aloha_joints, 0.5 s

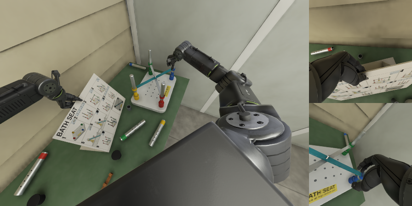R joints 48 58 -42 78 50 -60 23, 614 -449 246, 2 -6 -100, 99 -17 3, 37, tips 13 14 105, 20 64 106, 5 64 105, -9 34 55, -18 33 50. L joints 88 38 -100 85 77 -70 131, 607 165 250, 11 -57 -81, -27 -80 53, 0, tips 12 -27 104, 19 -36 103, 5 -39 104, -8 -36 47, -18 -35 43. Torso joints 711. Base. Camera 116 -36 710, 49 -28 -82, -49 -87 0
[1.537, 0.669, -1.737, 1.479, 1.343, -1.229, 2.284, 0.00, 0.012, -0.027, 0.104, 0.019, -0.036, 0.103, 0.005, -0.039, 0.104, -0.008, -0.036, 0.047, -0.018, -0.035, 0.043, 0.831, 1.006, -0.731, 1.365, 0.871, -1.043, 0.395, 0.46, 0.013, 0.014, 0.105, 0.020, 0.064, 0.106, 0.005, 0.064, 0.105, -0.009, 0.034, 0.055, -0.018, 0.033, 0.050, 0.711, 0.000, 0.000, 0.000]

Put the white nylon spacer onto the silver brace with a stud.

[1.548, 0.652, -1.749, 1.469, 1.345, -1.226, 2.310, 0.00, 0.012, -0.027, 0.104, 0.018, -0.037, 0.104, 0.004, -0.040, 0.104, -0.009, -0.036, 0.047, -0.018, -0.034, 0.043, 0.835, 1.007, -0.730, 1.366, 0.874, -1.048, 0.394, 0.46, 0.013, 0.014, 0.105, 0.020, 0.063, 0.105, 0.006, 0.064, 0.105, -0.009, 0.034, 0.055, -0.017, 0.033, 0.050, 0.709, 0.000, 0.000, -0.001]
